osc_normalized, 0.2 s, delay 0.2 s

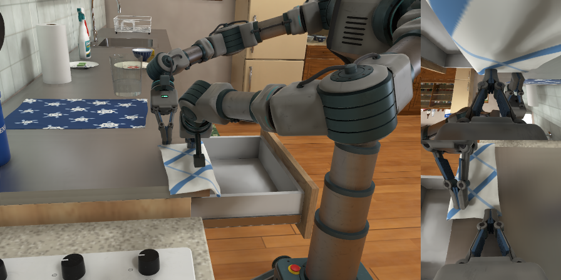R 542 21 929, -7 71 -70, 99 11 1, 0. L 479 50 930, 2 -71 -70, 100 2 1, 0. Base. Camera 536 902 1290, -11 -92 -38, -99 11 4

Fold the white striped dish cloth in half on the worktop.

[0.000, 0.000, 0.000, 0.000, 0.000, 0.000, 0.99, -0.034, -0.005, 0.000, 0.000, 0.000, 0.000, 1.00, 0.000, 0.000, 0.000]
